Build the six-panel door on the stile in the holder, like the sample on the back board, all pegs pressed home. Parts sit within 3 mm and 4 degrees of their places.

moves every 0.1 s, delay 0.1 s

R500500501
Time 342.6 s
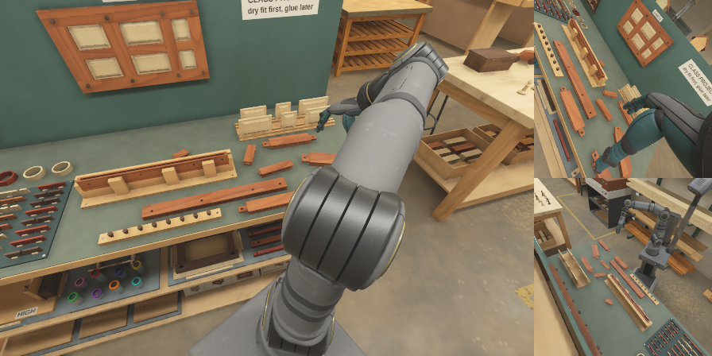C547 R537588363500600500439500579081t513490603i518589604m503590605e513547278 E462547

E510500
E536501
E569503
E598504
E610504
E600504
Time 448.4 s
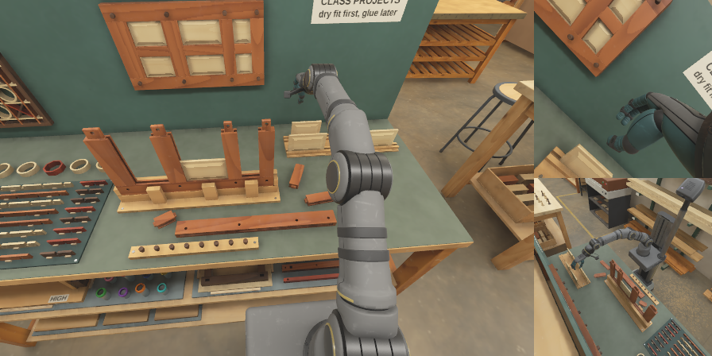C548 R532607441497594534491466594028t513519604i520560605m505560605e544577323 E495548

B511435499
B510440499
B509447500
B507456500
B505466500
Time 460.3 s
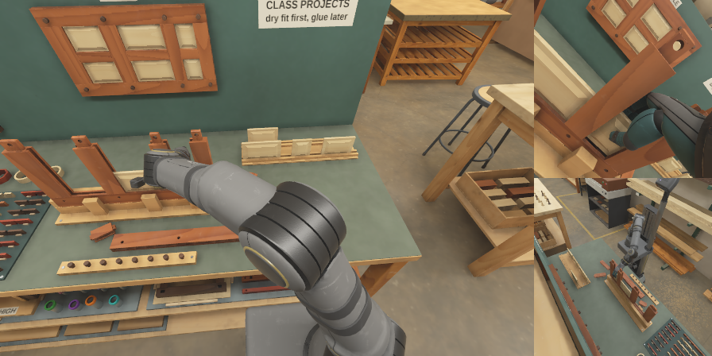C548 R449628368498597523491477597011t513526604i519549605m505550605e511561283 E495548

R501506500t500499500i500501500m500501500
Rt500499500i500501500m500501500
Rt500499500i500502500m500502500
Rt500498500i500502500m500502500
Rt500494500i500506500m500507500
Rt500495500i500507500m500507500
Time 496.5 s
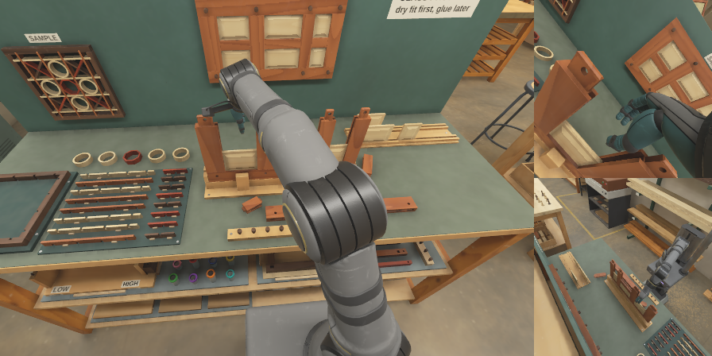C548 R486595395506599511483490598029t513518605i520560605m506559606e518555291 E495548

R565487544502503498500
R576500537499503500500
R583512532496503502500
R584521529494503503500
R584525527493503504500
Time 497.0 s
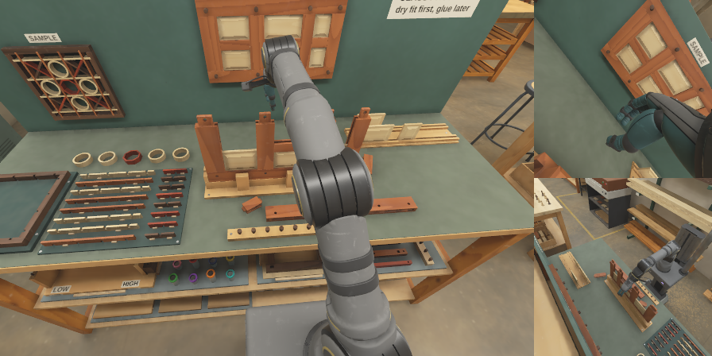C548 R514594410507599509487492599029t513518605i520560605m506559606e526560303 E495548

R581528525493503505500
R571526521494503505500
R559522517495502504500
R542516512
R528511508498501502500
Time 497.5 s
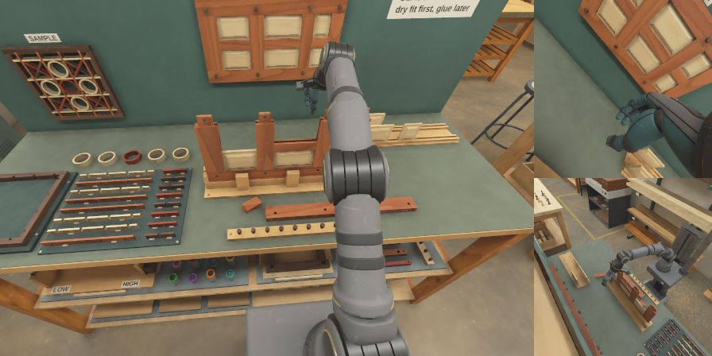C548 R539603418501600501490499600029t513518605i520560605m506559606e538571315 E495548

R515506504
hold
hold
R501500500
hold
hold
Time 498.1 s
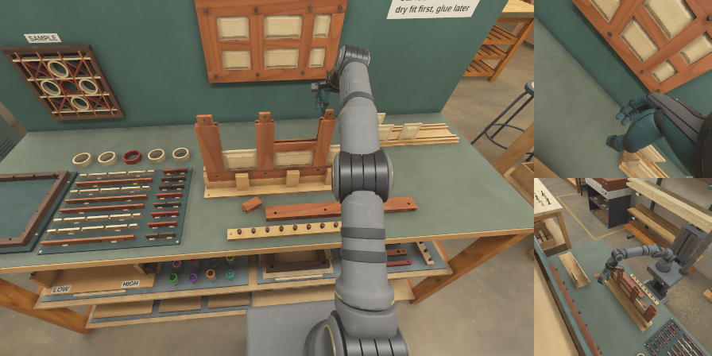C548 R544606419500600500491500600029t513518605i520560605m506559606e540573317 E495548

B501497500
B503488500
B506475500
B509462500
B512451500
B515442501
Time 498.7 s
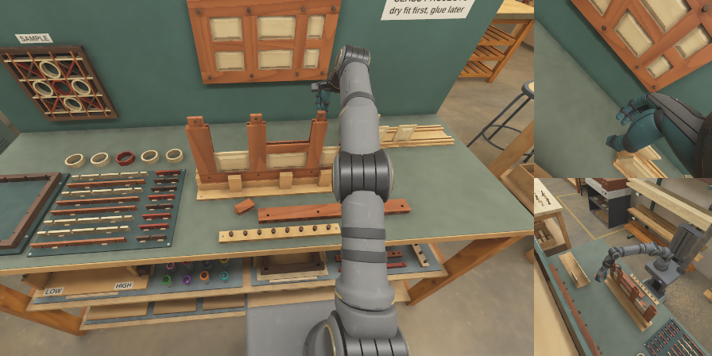C548 R551606422500600500491500600029t513518605i520560605m506559606e547573320 E495548

B516437501
B517435500
B516436500
R500499500 B515440500
B513448500
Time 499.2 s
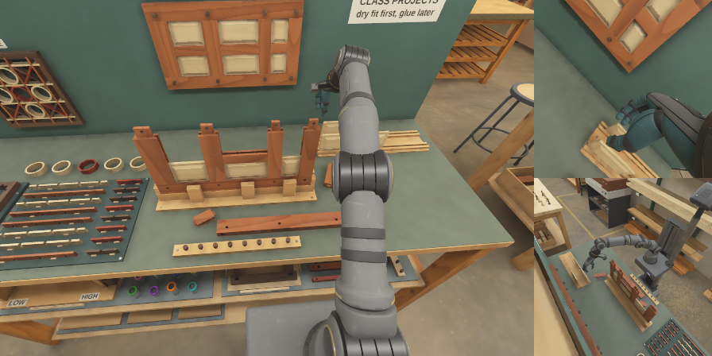C548 R551606421500600500492500600029t513518605i520560605m506559606e549574320 E495548

B511458500
B508469500
B504482500
hold
hold
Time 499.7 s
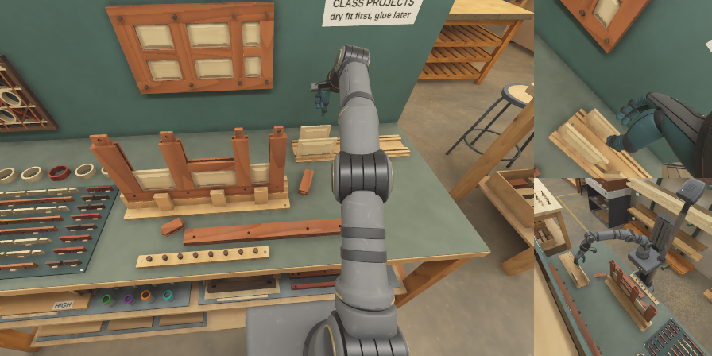C549 R543609417500600499491500600029t513518605i520560605m506559606e538576315 E495548

hold
hold
hold
R501508500
R502518500
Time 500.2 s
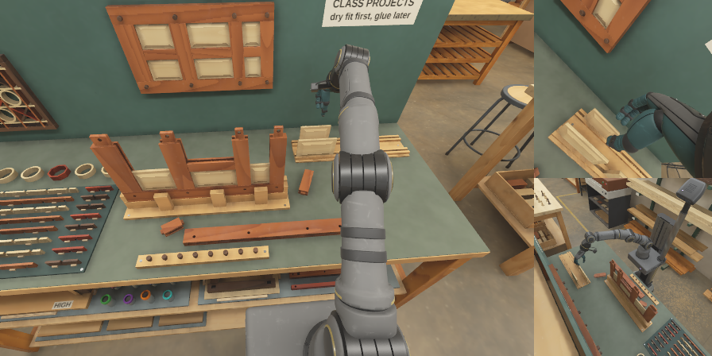C548 R542608417500600500491500600029t513518605i520560605m506559606e538576315 E495548

R503534500
R504546500
R504552500
R504551500500501500500
R503542500
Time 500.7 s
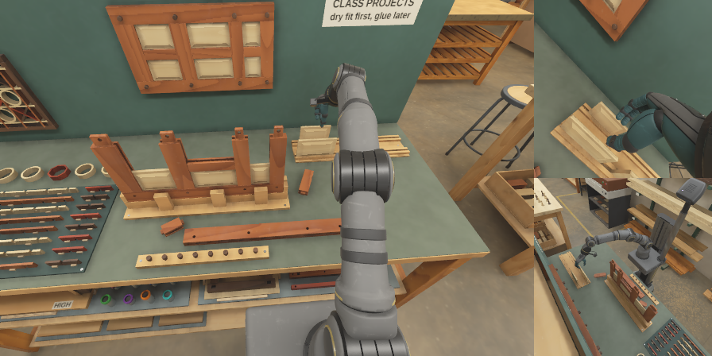C548 R543623417500600500491500600029t513518605i520560605m506559606e537575314 E495548

R503531500
R502518500
hold
hold
hold
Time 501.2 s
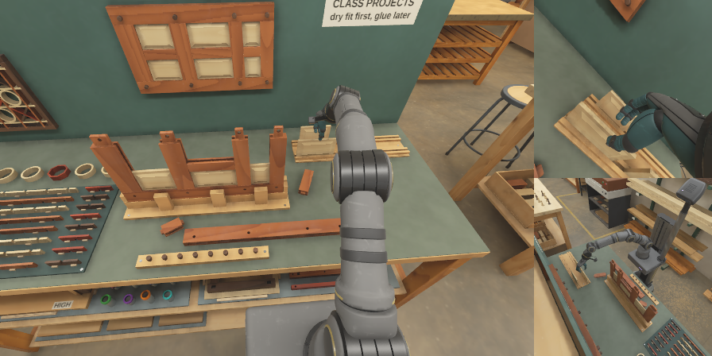C548 R544633417500600500492500600029t513518605i520560605m506559606e537576315 E495548

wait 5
R499500499
hold
hold
hold
hold
R500505500
R500512500
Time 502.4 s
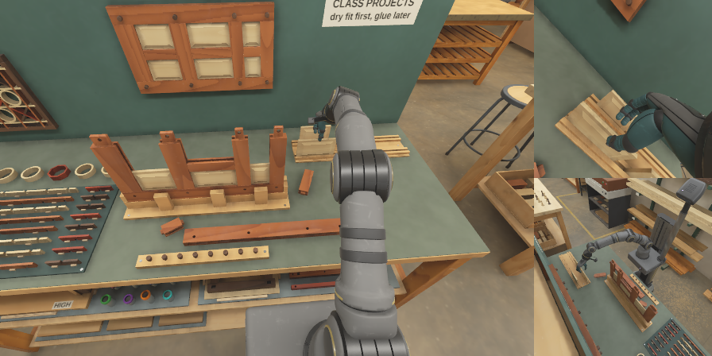C548 R544634417500600500492500600029t513518605i520560605m506559606e537575315 E495548

R500520499
R500525499
R500523499
R500519500501500500500
hold
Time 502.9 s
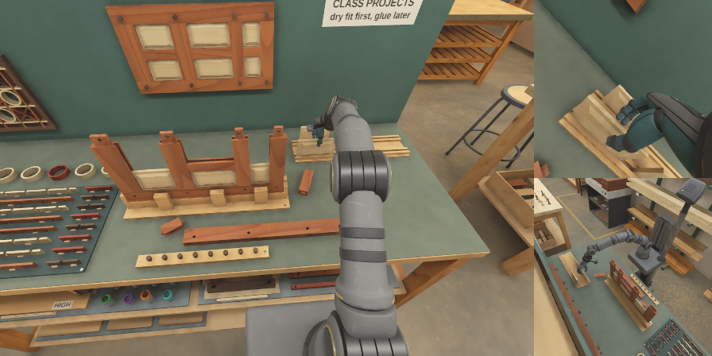C548 R543641417500600499492501600029t513518605i520560605m506559606e537577316 E495548

hold
hold
Rt500505500i500497500m500496500
Rt500507500i500495500m500494500
Rt500507500i500495500m500494500
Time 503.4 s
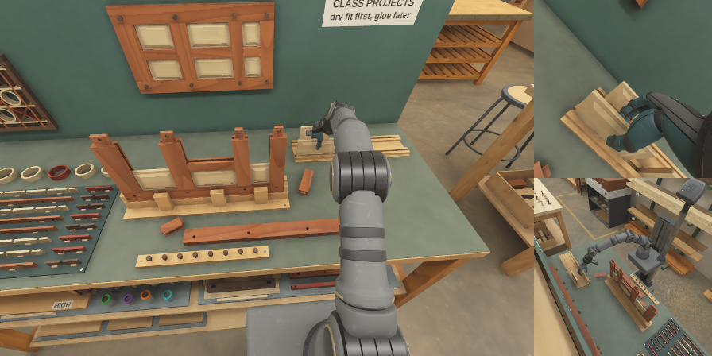C548 R543643417500600500492500600025t513521605i520558605m506557606e537577316 E495548

Rt500506500i500494500m500494500
Rt500506500i500494500m500494500
Rt500506500i500494500m500494500
Rt500501499m500499499
Rt500508497i500498499m499496498
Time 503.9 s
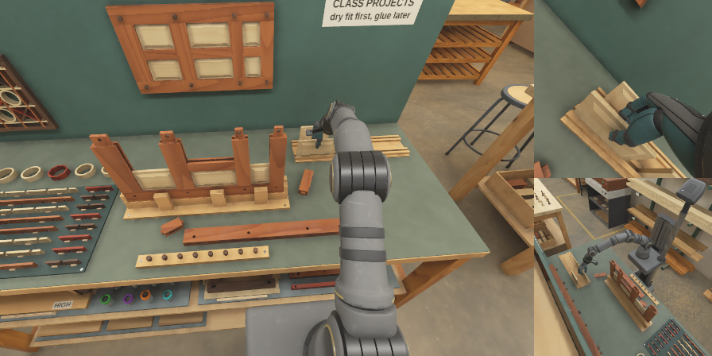C548 R543643417500600500492500600012t513526606i520551606m506551607e537577316 E495548

Rt501514495i499496498m499494497
Rt501518494i499494497m499492496
Rt501516495
hold
hold
R501491500
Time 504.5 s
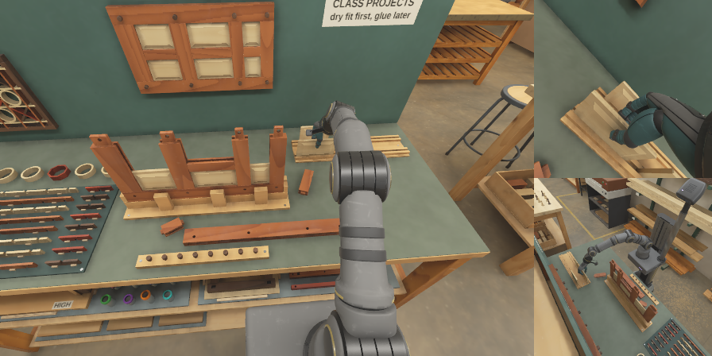C548 R543643417500600500492500600010t513528605i520551605m505550606e537577316 E495548

R500481499
R495465497
R487452493
R473444486
R458441479
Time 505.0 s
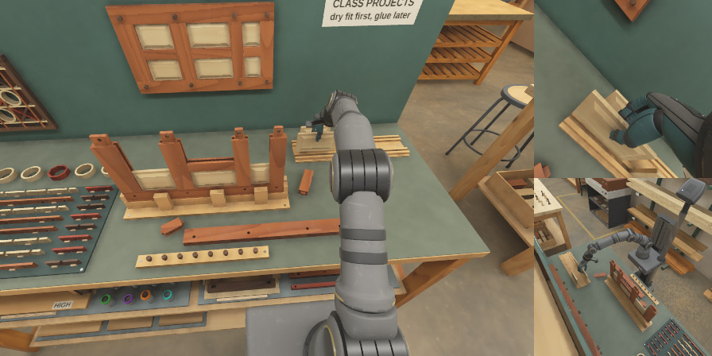C548 R539628415500600500492500600010t513528605i520551605m505550606e535572312 E495548

R449442473501500501500
R444443470
R444443469
R443443469
R444443469
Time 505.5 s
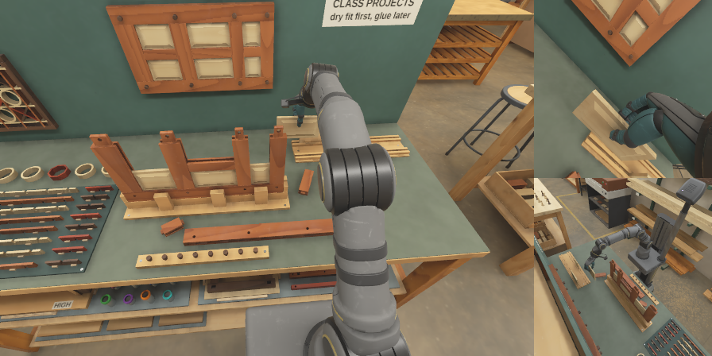C548 R519608404499600502492498600010t513528605i520551605m505550605e527561299 E495548

R445443468
R446442467500499500500
R447442465500498500500
R448443463499497500500
R447446461499497500500
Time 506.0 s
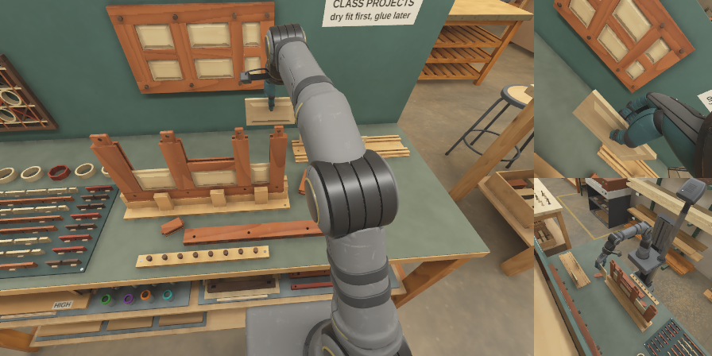C548 R495583390499600501490498599010t513528605i520551605m505550605e522556290 E495548

R445452457
R443459454499499499500
R441468450498501499500
R440477449498502500500
R444489457498503500500
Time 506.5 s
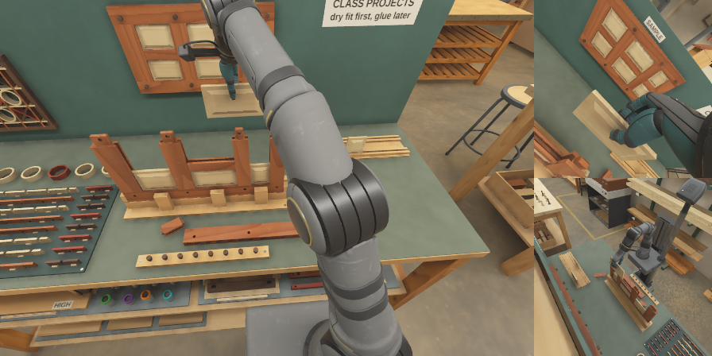C548 R472570371500600500490500600010t513528605i520551605m505550605e516556286 E495548

R451501468
R467514483499502500500
R483525494
R495526500
R500522501
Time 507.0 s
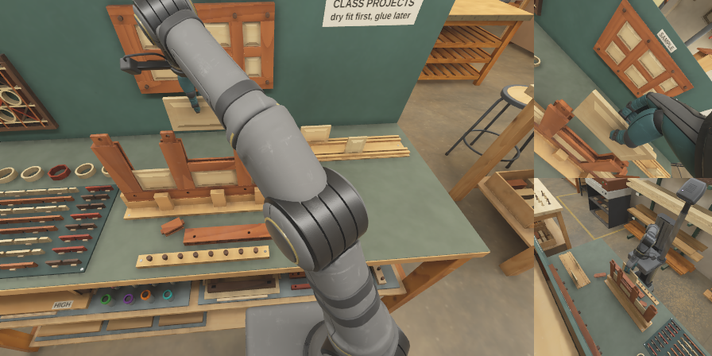C548 R461576365500600499492501600010t513528605i520551605m505550605e512556283 E495548

R501513501
R501506500
hold
hold
hold
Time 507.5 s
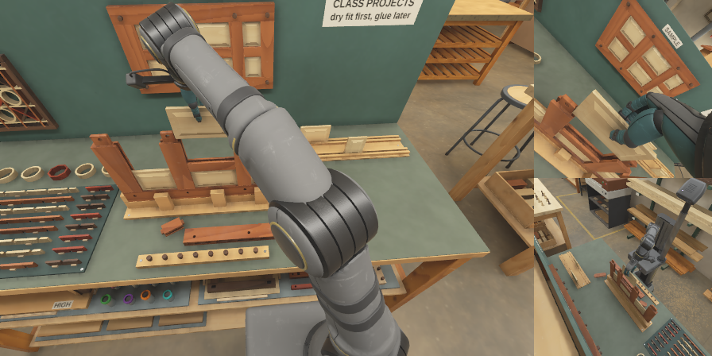C548 R461579365500600499492501600010t513528605i520551605m505550605e513555281 E495548

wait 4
R502499501
hold
Ri498493498m500493497
R502499501
hold
hold
R502499501500499501500
R502500501500498502500
R502502501500498503500
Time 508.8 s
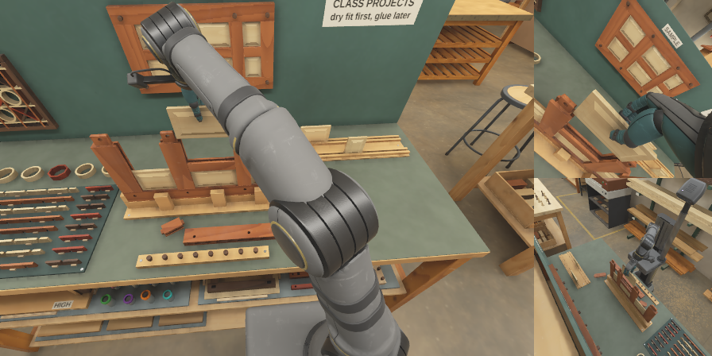C548 R461579365500600499492501600010t513528605i519551605m505550606e513555281 E495548

R502504500
R502505500
R503504500
R503504501
R502504501500499498500
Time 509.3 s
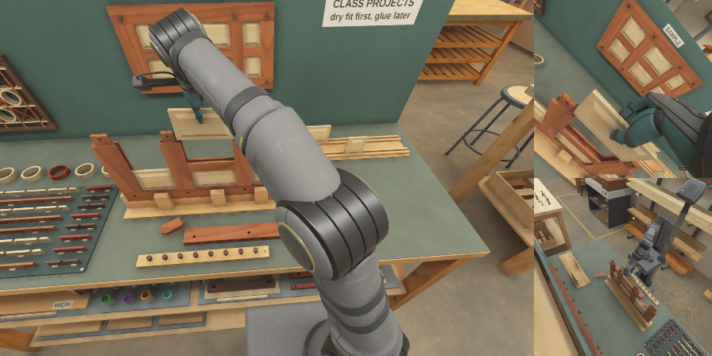C548 R462580365498600499490501600010t513528605i519551605m505550606e515554280 E495548

R500505500
R499505500500500497500
hold
hold
hold
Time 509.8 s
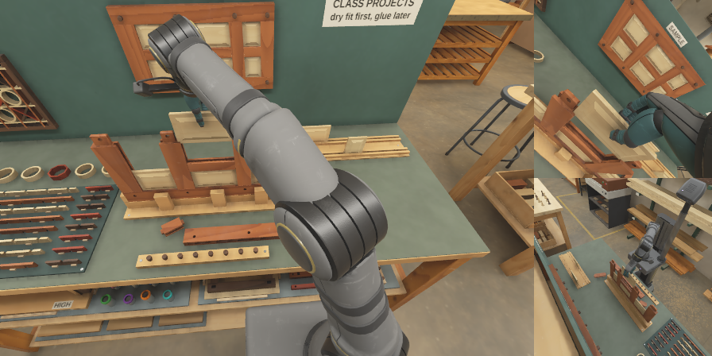C548 R462582365501600499490501600010t513528605i519551605m505550606e514554281 E495548

hold
R501507500
R501515500
R501528500500499501500
R501538500501499501500
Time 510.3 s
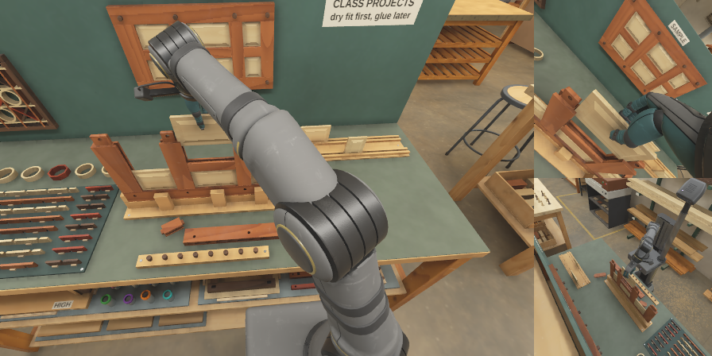C548 R462586365501600499490501600010t513528605i519551605m505550606e515554280 E495548

R501538500
R501532500501499500500
R501523500
R501516500t500511496i500494498m500495498
R501510500t500504499i500498499m500498499
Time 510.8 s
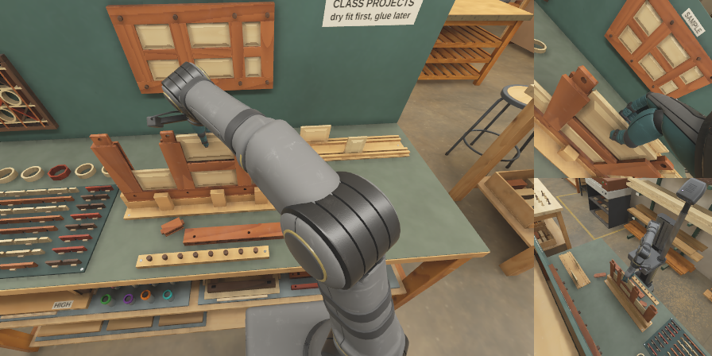C548 R461599365500600500489500599011t513528605i519551605m505551606e516553278 E495548

Rt500499500i500501500m500501500
Rt500499500i499502500m500501500
Rt500498500i499502500m500502500
Rt500498500i500502500m500502500
Rt500495500i500505500m500506500
Rt500493500i501506500m500507500
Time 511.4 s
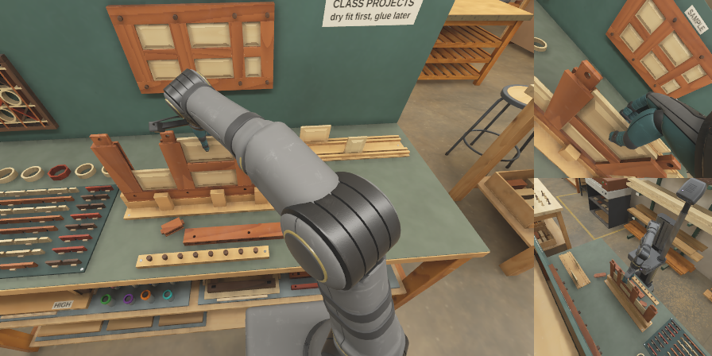C548 R461600365500600500489500599017t513525605i519554605m505553606e516553278 E495548

Rt500495500
hold
hold
R501493501
R501484500
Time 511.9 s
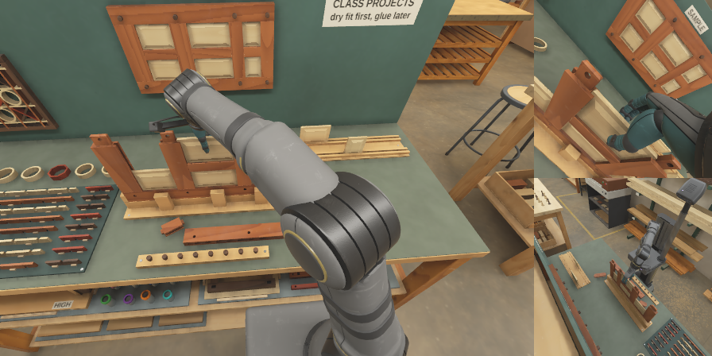C548 R461600365500600500489500599028t513519605i520559605m505560606e516553278 E495548

R502471493
R503460482
R511458476499497501500
R521463477499494502500m500499500
R532472497498490502500t500495500i500505500m500505500
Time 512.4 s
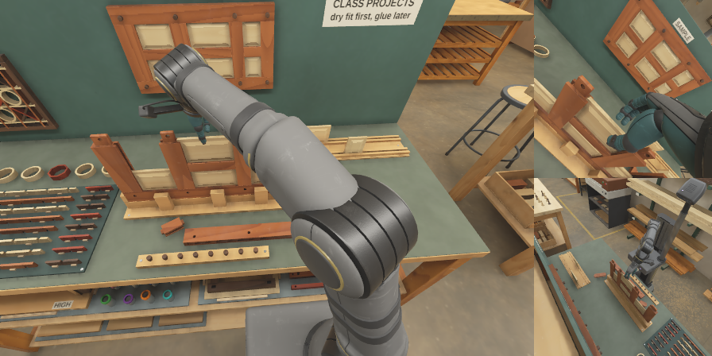C548 R464586359499600500487500599028t513519605i520559605m505560606e521551275 E495548

R540479524498486503500t500492500i500508500m500507500
R544487545497483502500
R546496553496480501500
R547509550496477498500
R547521543495473496500e497515538
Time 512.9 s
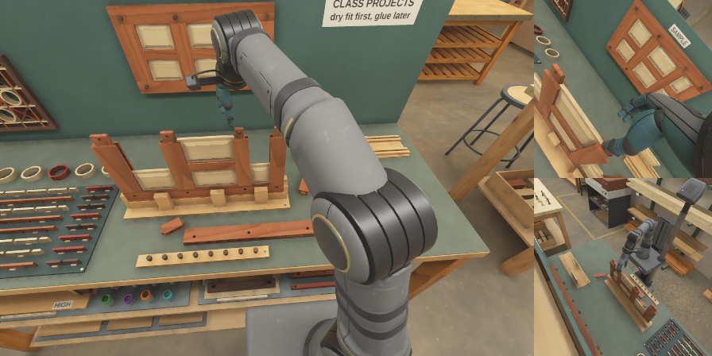C548 R482583374499600494461505592043t512512605i520567605m505567606e523552282 E495548

R548537534495470494500
R550549526495468493500
R552559519496469494500
R554564513497470495500
R555566509498473496500
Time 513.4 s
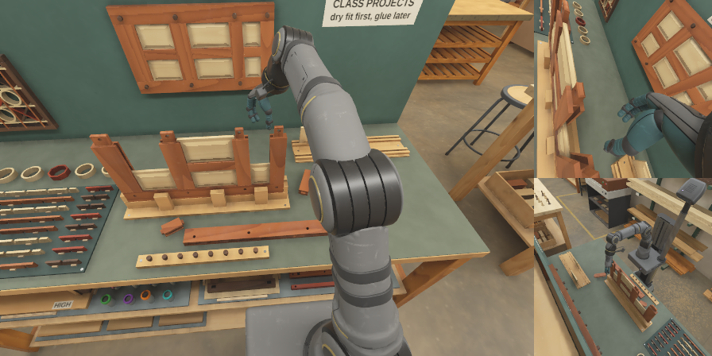C548 R499601383510599490431514571043t512511605i520567605m505567606e525557294 E495548

R556567506499475497500
R556567504499476499500
R555568503500477500500
R554568502500478500500
R552568501500480500500
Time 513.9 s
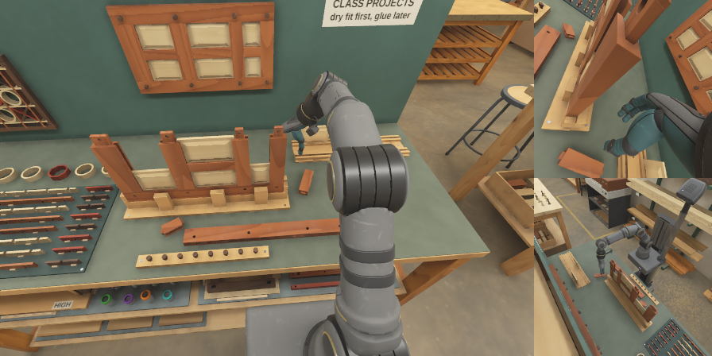C548 R521627385515599492412516545043t512511605i520567605m505567606e533562303 E495548

R542563501500484500500
R529556501500489500500
R516542501
R507529500500497499500e500511510
R502516500
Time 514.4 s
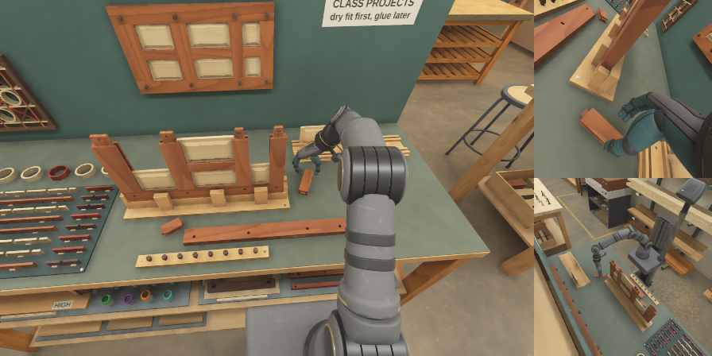C548 R533649385516599495406517531043t512511605i520567605m505567606e538570311 E495548

hold
R500503500
hold
hold
hold
hold
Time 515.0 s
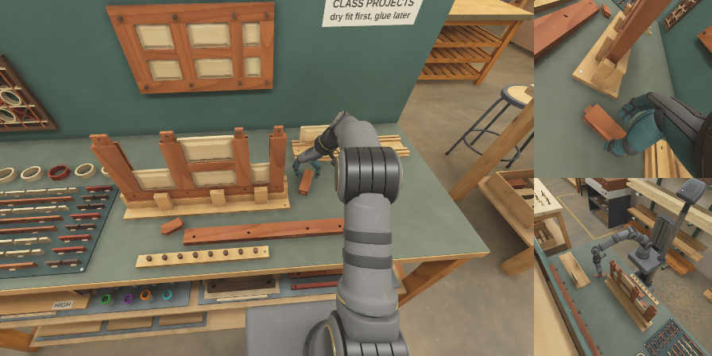C548 R533650385516599495406517531043t512511605i520567605m505567606e537571311 E495548

hold
hold
R500499499
R499499499
hold
hold
R500500500
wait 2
R501508500
R501515500
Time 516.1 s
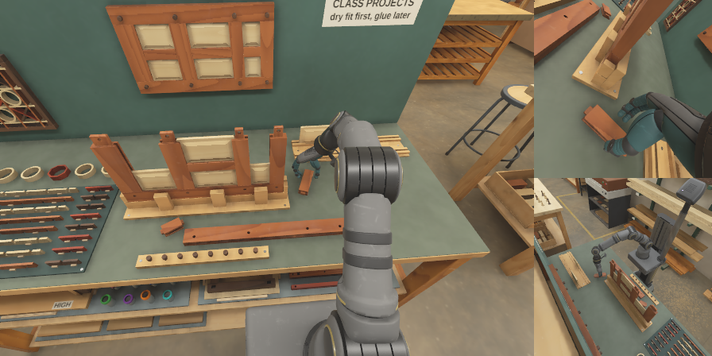C548 R532651385516599495406517531043t512511605i520567605m505567606e537571311 E495548

R500520501
R500519501
R500513501
hold
hold
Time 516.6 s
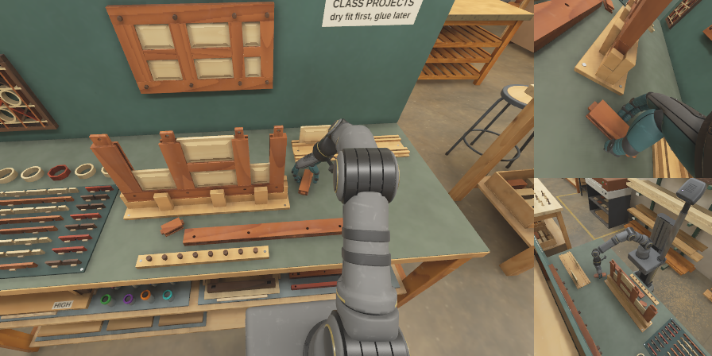C548 R533657385516598495406517531043t512511605i520567605m505567606e538573313 E495548

Rt500505500i500497500m500496500
Rt500506500i500495500m500494500
Rt500506500m500494500
Rt500506500i500495500m500494500
Rt500505500i500495500m500494500
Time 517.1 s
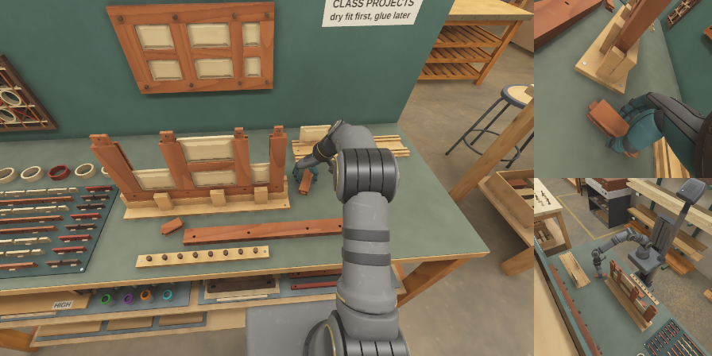C548 R533657385516599495406517531031t513518605i520562605m505560606e538573313 E495548

Rt500505499i500495500m500494499
Rt500500499i500495500m500499499
Rt500503499i500499500m500497499
Rt501509498i500498499m500495498
Rt501515497i500496499m500493498
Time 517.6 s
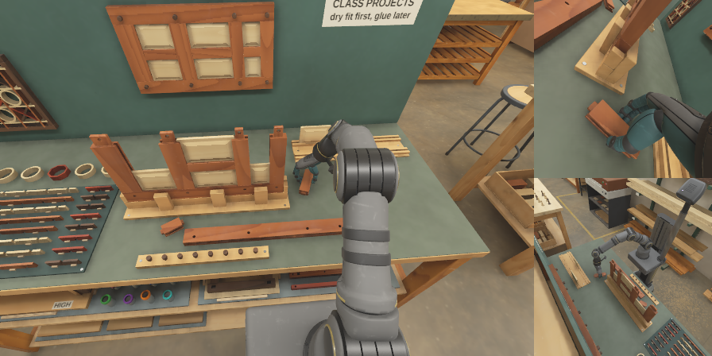C548 R533657385516599495406517531027t513518604i520558605m506558606e538573313 E495548

Rt501517496i499494498m499492497
Rm499491497
hold
Rt501515497
hold
hold
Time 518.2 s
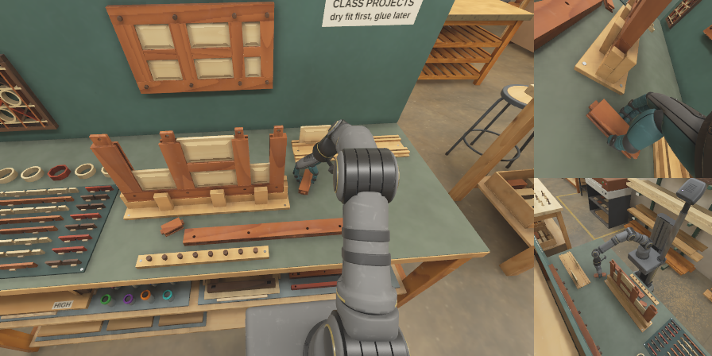C548 R532657385516599495406517531026t513520604i519558605m505558606e538573313 E495548

hold
R500490500
R498478500501500500500
R488460502504499499500
R475445504507498498500
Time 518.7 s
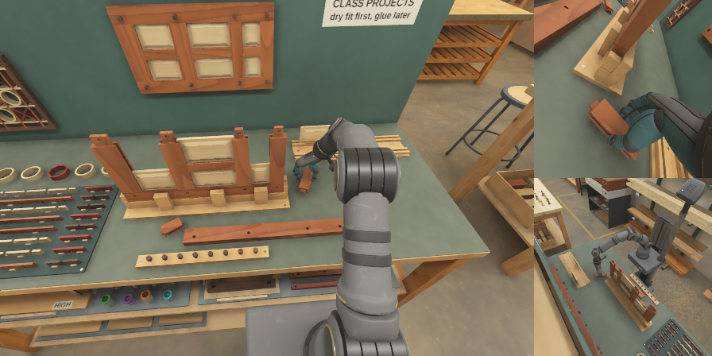C548 R532652385517599496406517531026t512520605i519558605m505558606e537571311 E495548

R462434506511497497500
R453429507513496497500
R448427507515496497500
R446426507516497498500
R446426507517498499500
